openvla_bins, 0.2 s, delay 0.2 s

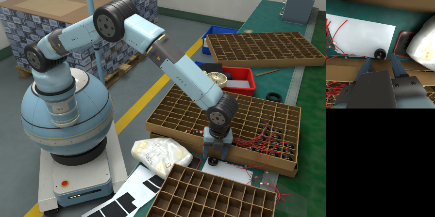R 189 171 1002, 0 74 68, -100 -5 6, 56. Camera 823, 0 -77 -64

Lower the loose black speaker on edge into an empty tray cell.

128 132 132 128 128 128 152
